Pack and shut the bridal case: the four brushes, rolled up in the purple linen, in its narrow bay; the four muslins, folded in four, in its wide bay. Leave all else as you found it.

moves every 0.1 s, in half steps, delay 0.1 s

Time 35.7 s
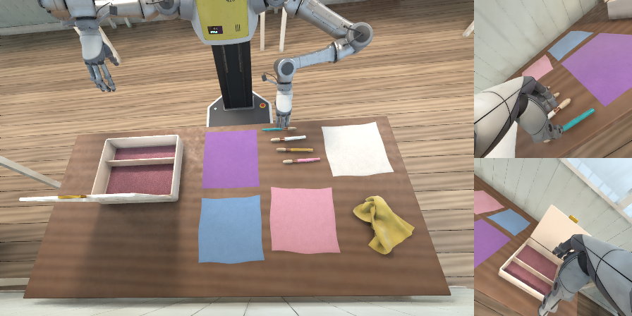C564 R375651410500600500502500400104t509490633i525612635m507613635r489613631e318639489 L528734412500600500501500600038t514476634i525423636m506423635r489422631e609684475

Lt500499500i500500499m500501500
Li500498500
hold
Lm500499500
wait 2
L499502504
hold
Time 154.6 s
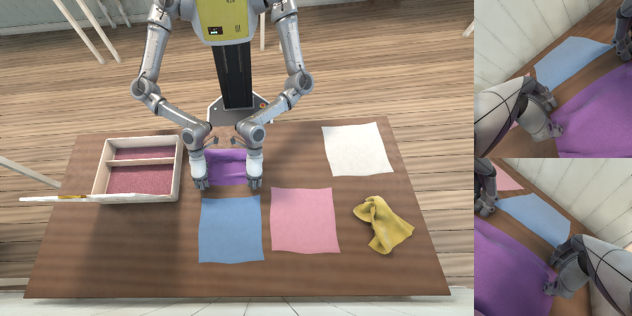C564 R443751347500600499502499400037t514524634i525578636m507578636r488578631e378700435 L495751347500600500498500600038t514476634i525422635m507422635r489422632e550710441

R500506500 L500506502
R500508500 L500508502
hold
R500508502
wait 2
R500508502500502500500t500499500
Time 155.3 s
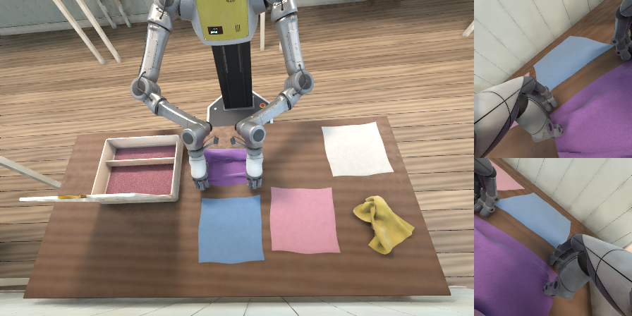C564 R443751347500600499503499400038t514524634i525578636m507578636r488578631e378700435 L495751347500600500498500600038t514476634i525422635m507422635r489422632e550710441

R500506500504502501500 L500506500502500500500
hold
R500506502502500498500
hold
hold
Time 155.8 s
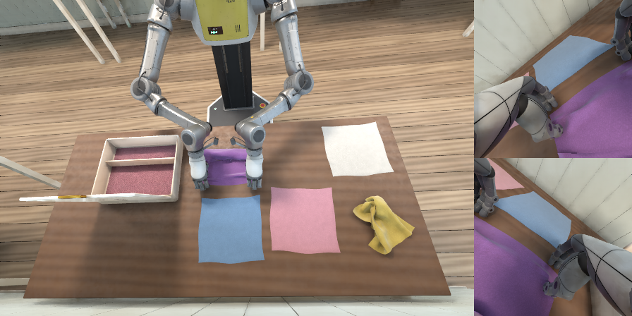C564 R443751347501600501502501400038t514523634i525577635m507577635r488578631e379700435 L495751346500600501498499600038t514477634i525423635m507422635r489422632e549709441

Rt501503500i500497500m500497500r500497500 Lt501496500i500502500m500502500r500503500
Rt501505500i500495500m500495500r500495500 Lt501494500i500504500m500505500r500505500
Rt501505500r500495500 Lr500505500
Rt501505500i500494500m500495500r500495500 Lt501494500i500504500m500505500r500505500
Rt501504500i500494500m500495500r500495500 Lt501494500i500504500m500505500r500505500
Rt501504500i500494500m500495500r500495500 Lt501494500i500504500m500505500r500505500
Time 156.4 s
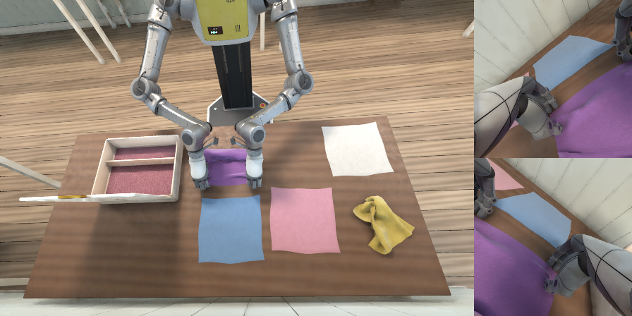C564 R443751347501600501502501400026t515530634i525573636m507570635r489571631e379700435 L495751347500600501498499600028t515472635i525428635m507429635r489429632e549709441

Rt501504500i500493500m500495500r500495500 L500506502500500500500t501493499i500504500m500505500r500506500
R500508502t501504500i500493499m500495500r500495500 Lt501493499i500504500m500505500r500506500
Rt501504500i500492499m500495500r500495500 Lt501493499i500504500m500505500r500506500
Rt501504500i500492499m500495500r500495500 Lt501495500i500505500m500505500r500506500
Rt501504500m500495500r500495500 Lt501496500i500505500m500505500r500506500
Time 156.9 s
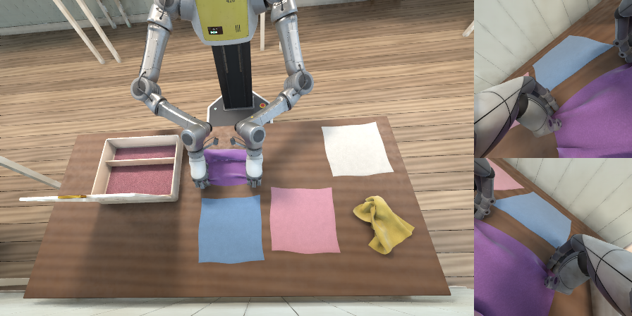C564 R443751347501600501502501400012t516535634i525563635m507563635r489563631e379700435 L494751347500600501498499600013t516464634i525434636m507437635r489438632e549709441

Rt501504500i500495500m500495500r500495500 L502506502t501496500i500505500m500505500r500506500
Rt501505500i500495500m500495500r500495500 Lt501496500i500506500m500505500r500506500
R498506502t501505500i500495500m500495500r500495500 Lt501496500i500506500m500505500r500506500
Rt501505500i500494500m500495500r500495500 Lt501496500i500507499m500505500r500505500
Rt501506500i500494500m500495500r500494500 Lt501495500i500508499m500505500
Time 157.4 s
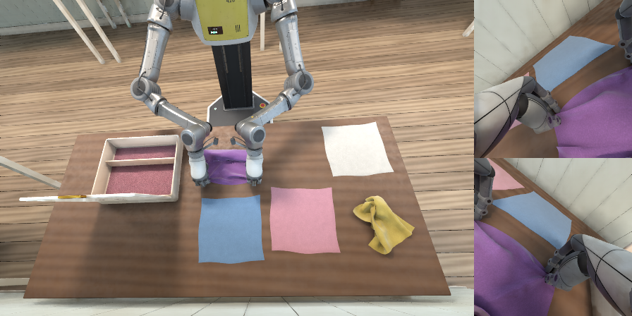C564 R443751347501600502502502400000t517540635i525557636m507555636r489556632e379699435 L495751346500600500498500600001t517459634i525441636m507445636r489447632e549709441

Rt501507500i499494499m500495500 Lt501495500i500507499m500505500
Rt501505499i499497499m500498499 L500508502t501494500i500506499m500501500
Rt502514495i498493497m499495497 Lt501494498i499503499m499503499
R500508502t503522491i497488495m499493496 L500508502t502484495i497508497m499506497
Rt503526490i496486494m499492496 Lt503476491i496512495m499509496
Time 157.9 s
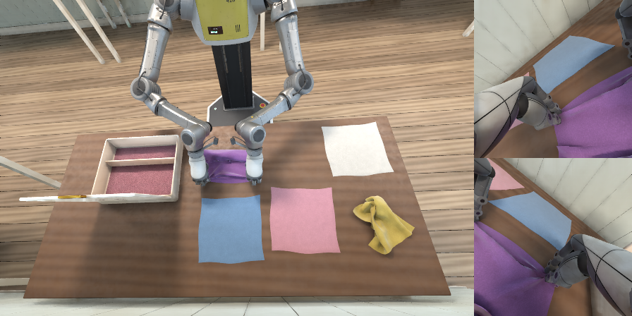C564 R443751347501600502502502400000t517542635i526554635m506552635r489551632e379699435 L495751346500600501498499600000t517460635i525446635m506446636r489448632e549709441

Rt503525490 Lt503473490i497513495m499509496
Rt503524490 Lt503473490
Rt502523491 Lt503473490
Rt502522491 Lt503474490
Rt502521491 L502506502t503474490
Rt502521491 Lt503474490
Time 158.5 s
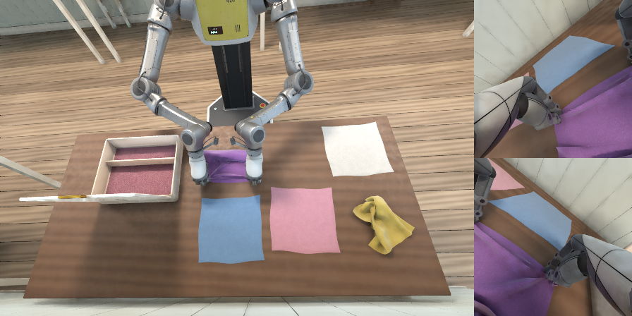C564 R443751347501600502502502400000t518546634i526555636m506551635r489551632e379699435 L494751346500600501498499600000t517458635i527448635m505447636r489448632e549709441

R498504502t502521491 Lt503474490
R498502502t502521491 L502502502t503474490
R498498502t502518492 L502500502t503474490
R498494502t502518492 L500494502t503474490
R500490502t502518492 L500490502t503474490
R500486502t502518492 L500486502t503474490
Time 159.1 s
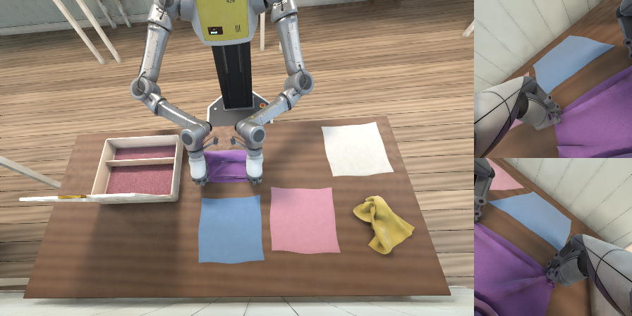C564 R443750347501600502502502400000t518549633i526555636m506547633r489551632e379699435 L494750347500600501498499600000t517458635i527448635m505447636r489448632e550709441

R501486504498500502500t502518492 L499484504t503474490
R501486508496500501500t502518492 L499484508496500499500t503474490
R500486512494500499500t502518492 L500486512492500499500t503474490
R500486514490500499500t502518492 L500486516492500499500t503474490
R502486514490500501500t500501500i498496498m501507502r500504500 L498486516492500499500t503474490
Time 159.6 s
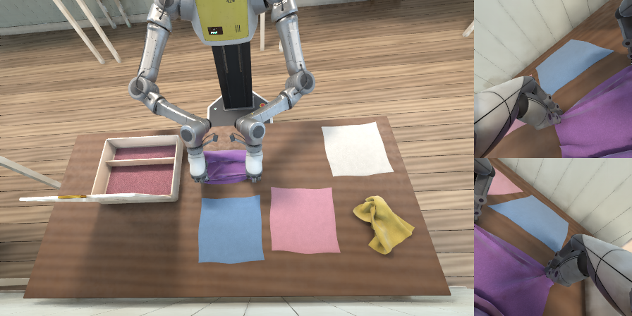C564 R443746348500600498502498400000t518549633i526556636m506547633r489551632e376699436 L495746348500600497498503600000t517458635i527448635m505447636r489448632e552710442

R500486514492500501500 L498486514492500501500t503474490
R500490512494500501500t500504499i498494498m500505502 L499490510494500501500t503474490
Rt500505498i498492497m500503501 L499496506496500499500t503474490
R502500502498500500500t500499500i499495498m500504502 Lt503474490
Rt499497500i499497498m500505502 Lt503474490
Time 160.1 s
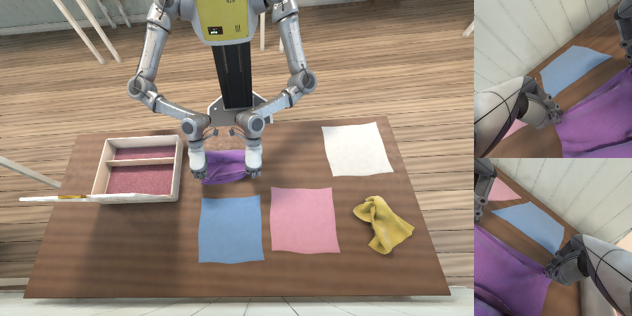C564 R443743350500600492502492400000t518549633i526558637m506550633r489555632e374700437 L494743350500600492498508600000t517458636i527448635m505447636r489448632e553711444

Ri499496499m500504502 Lt503474490i494512495
Rt500499500 Lt503474490
Rt500499500 Lt503474490
Rm500504502 L499498504t503474489
R500500502t500499500 L501496506t503474489
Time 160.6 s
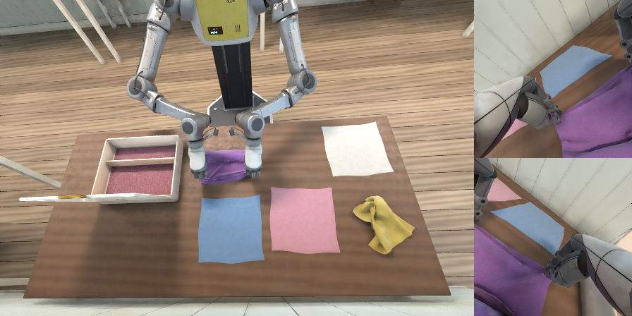C564 R443743350500600491502491400000t518548633i526558637m506550633r489555632e374700437 L494743350501600492498508600000t517458636i525446636m505447636r489448632e554711444

R500498502t499496500i500499499m500507502r500502500 L501494508498500500500t503474489
R500496502502500500500t499493501i500502500m500509503r500504500 L500490512496500499500t503474489
R500496502t498489501i501508500m500510502r500508500 L500486514t503474489
R500496500t499494501i500504500m500505501r500504500 L498486514496500501500t503474489
R500496500t499494500i500505499m500506500r500505500 L498486514t503474489
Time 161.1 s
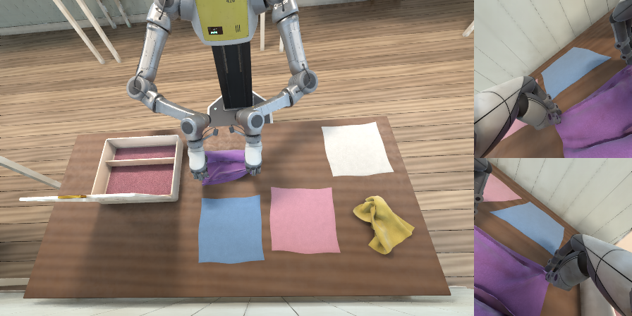C564 R443742350500600492502492400005t517540634i526561636m506560636r489561631e374699437 L494740353501599489498511599000t517458635i525446636m505447636r489448632e555712445

R500496502502498500500t500498500m500503500 L498486516496500499500t503474489
R500496502t499495500i499505500m500506500r500506500 L500488516t503474489
R500496500t500498500i499503500m500503500r500503500 L499490518496500499500t503474489
R500496500t499495500i500505500m501505500r500505500 L498490518t503474490
R500496502t500498501i500502500m501502500r500502500 L498490518496500499500t503474490
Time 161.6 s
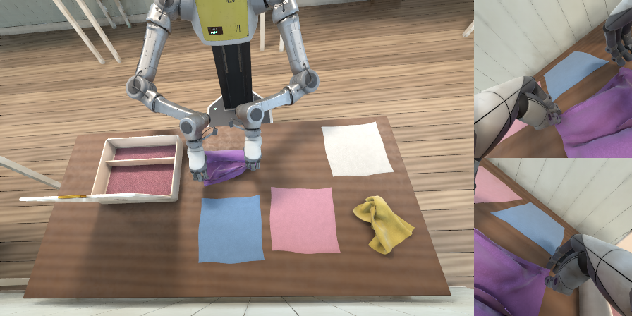C564 R443741350500600493503493400016t516535634i525566636m506567636r489567631e374698436 L494737357500599486498514599000t517458635i525446636m505447636r489448632e557713447

R500496502502500500500t499495501i500505500m501505500r500505500 L499490518496500499500t503474490
R500496500t500498501i500502500m500502500r500503500 L499492520496500499500t503474489e511502506
R500496500t499495500i500505500m500505500r500506500 L497492520496500501500t503474489e509502505
R500496500t500499500i500501500m500501500r500501500 L497494520496500501500t503474489
R500494502500500498500t500497500i500503500m500504500r500503500 L498494518496500499500t503474489
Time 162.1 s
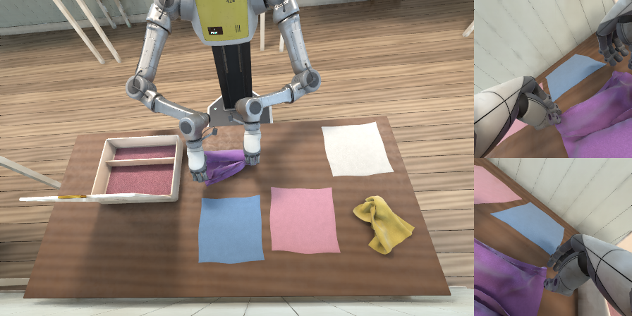C564 R443740350500600494503494400027t515529635i525572636m507572636r488573631e374698436 L493734361500598482498518598000t517458635i525446636m505447636r489448632e560715449

R500496502t500500499i500501500m500501500r501500500 L498496514t503474490i497514494
R498500502502500500500t499496500i500504500m500504500r500504500 L499496510498500500500t503474490
R500500500t499496500i500504500m500504500r500504500 L499498506t503474490
L499500504t503474490i493511496
R500500502 Lt503474490
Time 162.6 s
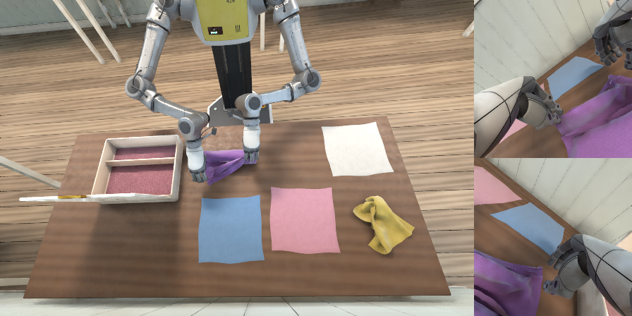C564 R443739350500600495503495400034t514526634i525576636m507576636r489576631e374697435 L493733364500598480498520598000t517458635i529448635m505447636r489448632e560715450

Lt503474490
Lt503474489i496514494
Lt503474490
Lt503474489
Lt503474490i494512495
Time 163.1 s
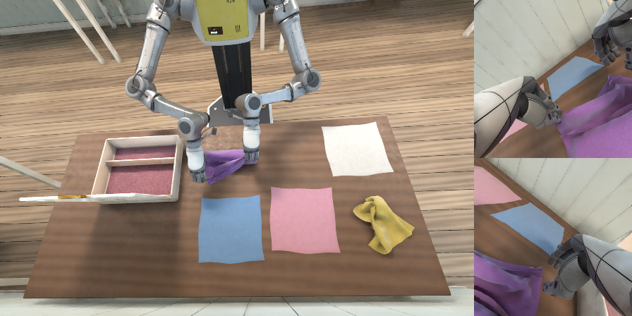C564 R443739350500600495503495400038t514524635i525577636m507578636r489578632e374697435 L493733364500598480498520598000t517457635i528447635m505447636r489448632e560715450

Ri500499500m500499500 Lt503475490i494512495
R502500502500498500500i499500500m500500499 Lt503475490
R504502503500496500500m500499500 Lt503475490i496515494
R505502505500492500500t500499500i500502500m500501500r500501500 Lt503475489i495514494
R507504505500488500500i501500500m499500500r500501500 Lt503475489
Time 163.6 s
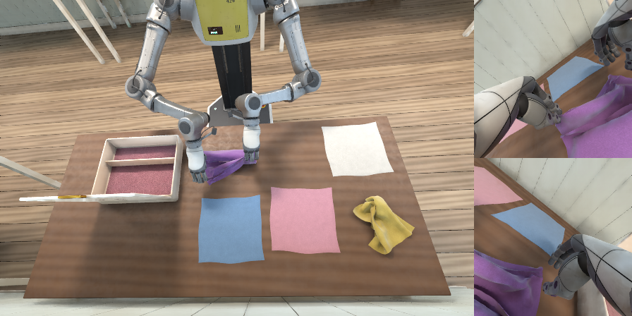C564 R443739350500600495504495400037t514524635i524577636m507577635r489578632e374697435 L493733364500598480498520598000t517457635i526446636m505447636r489448632e560715450

R509504505502484500500t500498500i500502500m500502500r500502500 Lt503475490
R513506508502480500500t500500499i500499500m500501500r500500499e495486495 Lt503474490
R515506508502478500500t500497500i500503500m500503500r500503500 Lt503474490
R515506508502478500500t500500499i500500499m500501500r500501500 Lt503474490
R515506506502478500500t499496500i500504500m500503500r500503500 Lt503474490
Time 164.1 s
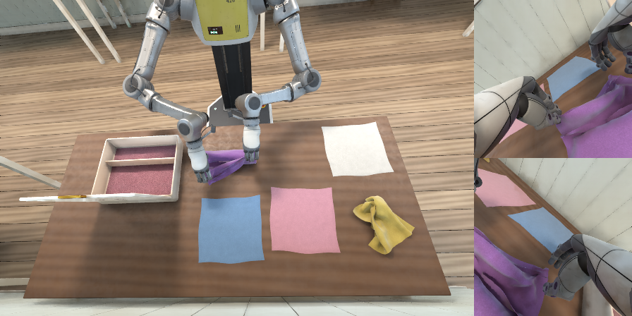C564 R447741351500600497522497403041t514522634i525579636m506580635r489580631e372694435 L493733364500598480498520598000t517458635i525446635m505448636r489448632e560715450

R513506506502478500500t500499500i500501500m500501500r500501500 Lt503474490
R513512508502478500500t499496500i500504500m500503500r500503500 Lt503474490
R513518508502480500500t500499500i500501500m500501500r500501500 Lt503474489
R511522506502486500500t500498500i500502500m500502500r500502500 Lt503474489
R506528503502492500500 Lt503474489
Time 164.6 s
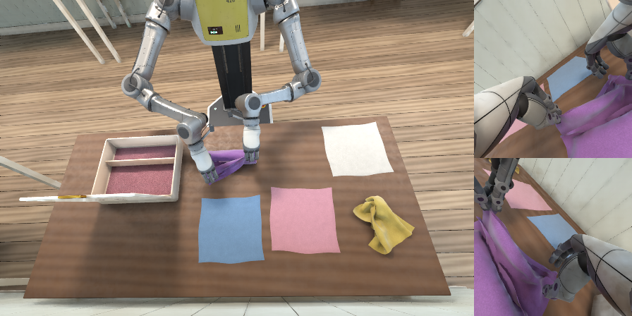C564 R450744353499600499541499409048t513519634i525583635m506583635r489583631e373694434 L493733364500598480498520598000t517458635i525446635m505448636r489448632e560715450

R502528502i500501500 Lt503474490
R501522504500498498500 Lt503474490
R502516502 Lt503474490
R502512502500500500500 Lt503474489
Lt503474489
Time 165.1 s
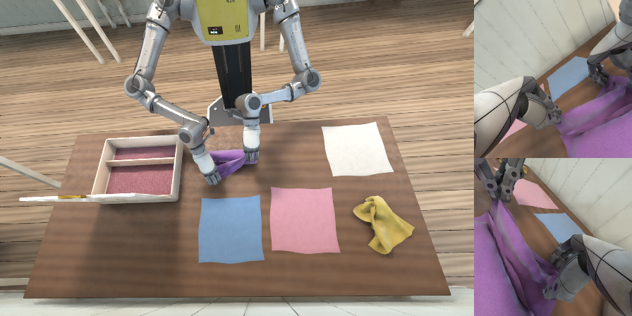C564 R451750353500600500544500410049t513518634i525583635m506584635r489584631e374696435 L493733364500598480498520598000t517458635i525446635m505448636r489448632e560715450

Lt503474489
Lt503474490
Lt503474490
Lt503474490
R500502502 Lt503474489
R500504502 Lt503474489
R500504502 Lt503474489
R500504502 Lt503474490
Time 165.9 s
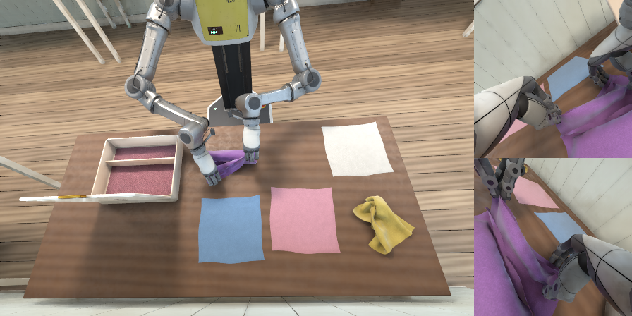C564 R451751353500600500544500410049t513518634i525583635m506584635r489584631e374696435 L493733364500598480498520598000t517458635i525446635m505448636r489448632e560715450

R500504502 Lt503474490
R500506502 Lt503474490
Lt503474489
Rm500501500 Lt503474489
Lt503474489
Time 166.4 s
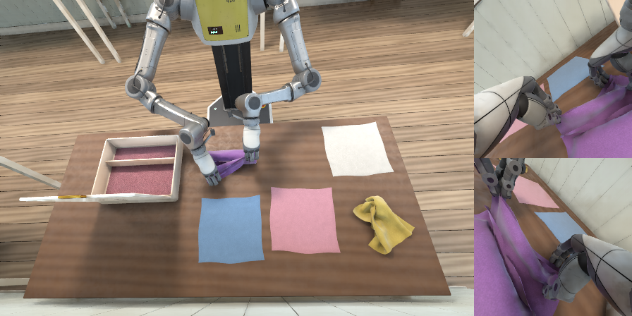C564 R451751353500600500544500410049t513518634i525584635m506583635r489584631e374697435 L493733364500598480498520598000t517458635i525446635m505448636r489448632e560715450

Lt503474490
Rt500501500i500499500m500500501r500499500 Lt503474490
Rt501504500i500495500m500496500r500496500 Lt503474490
Rt501505500r500495500 Lt503474489
R500504502i500495500m500495500r500495500 Lt503474489
Rt501504500i500495500m500496500r500495500 Lt503474489
Ri500495500m500496500r500495500 Lt503474490
Rt501503500i500495500m500496500r500495500 Lt503474490
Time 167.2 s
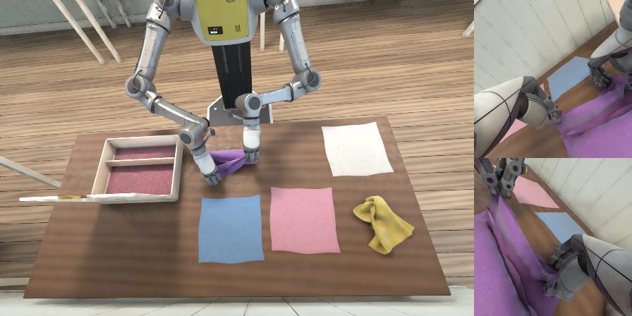C564 R451751353500600500544500410037t514524634i525577636m506577635r489576631e374697435 L493733364500598480498520598000t517458635i525446635m505448636r489448632e560715450

Rt501504500i500494500m500496500r500495500 Lt503474490
Ri500494500m500496501r500495500 Lt503474489
Rt501504500i500494499m500496500r500495500 Lt503474489
Rt501504500i500493499m500495500r500495500 Lt503474489
R500506502i500494500m500495500r500495500 Lt503474490
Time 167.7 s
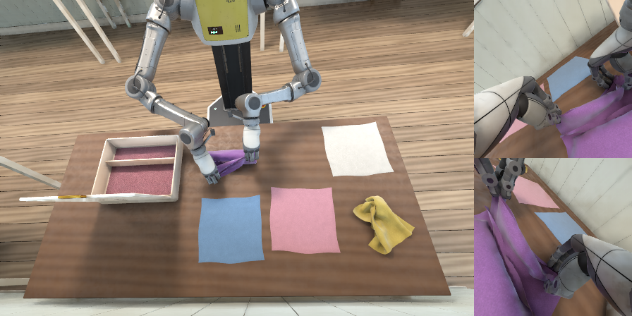C564 R451751353500600500544500410027t515528634i525570635m506571635r489569631e374697435 L493733364500598480498520598000t517458635i525446635m505448636r489448632e560715450

Rt501504500m500496500r500495500 Lt503474490
Rt501505500i500496500m500496500r500495500 Lt503474490
Rt501505500i500494500m500496500r500495500 Lt503474489
Rt501505500m500496500r500495500 Lt503474489
R500504502t501506500i500495500m500496500r500495500 Lt503474489
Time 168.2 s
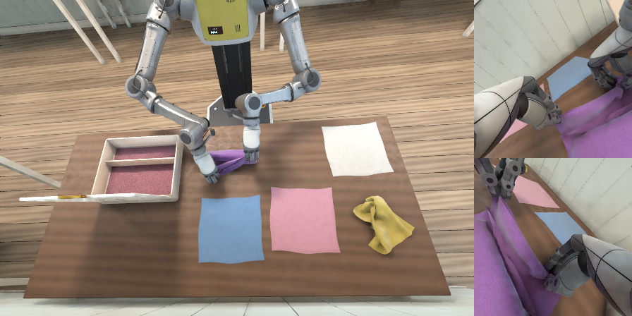C564 R451751353500600500544500410015t515532634i525562636m506564635r489561631e374697435 L493733364500598480498520598000t517458635i525446635m505448636r489448632e560715450

Rt501506500i500494500m500496500r500495500 Lt503474490
Rt501505500i500494500m500496500r500495500 Lt503474490
Rt501506500i499493499m500495500r500495500 Lt503474490
Rt501506500i499493498m500495500r500495500 Lt503474489
Rt501506500m500495500 Lt503474489
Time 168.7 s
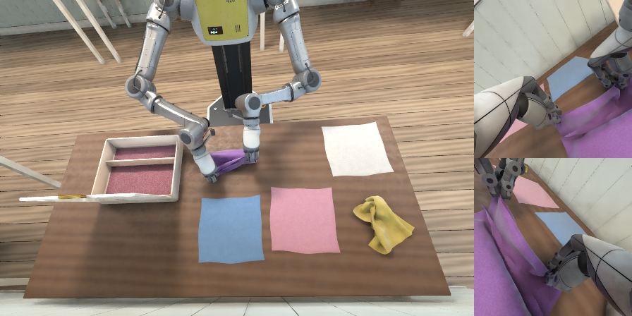C564 R451751353500600500544500410001t517539635i525554636m506557635r489553632e374697435 L493733364500598480498520598000t517458635i525446636m505448636r489448632e560715450

Rt501507499m500495500 Lt503474489
Rt501503499m500495500 Lt503474490
Rt501511497i498495499m500498499 Lt503474490
Rt502519493i497491496m500497497 Lt503474490
Rt503527490i496487494m500495496 Lt503474489
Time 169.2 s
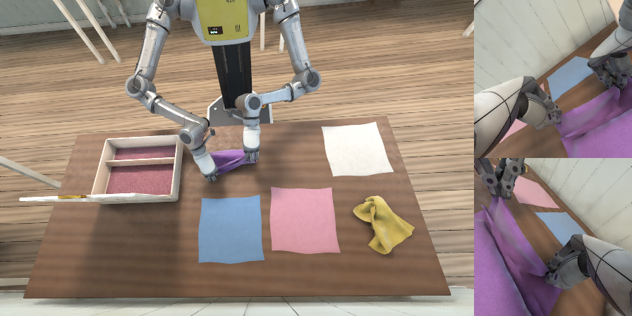C564 R451751353500600500544500410000t517540635i525554636m506553635r489551632e374696435 L493733364500598480498520598000t517458635i525446636m505448636r489448632e560715450

Rt503526490 Lt503474489
R500504502t503526490 Lt503474489
Rt503526490 Lt503474489
Rt503525490i498485494 Lt503474490
R500500502t503524490 Lt503474490
Rt503524490 Lt503474490
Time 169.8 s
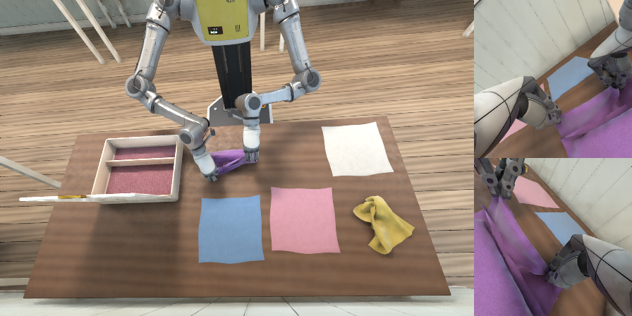C564 R451751353500600500544500410000t517541635i524555636m507554635r489551632e374696435 L493733364500598480498520598000t517458635i525446636m505448636r489448632e560715450

R500498502t503524490 Lt503474489
R500496502t503525490 Lt503474489
R500492502t503525490 Lt503474489
R500488502t503525490 Lt503474489
R500484502t503525490 Lt503474490
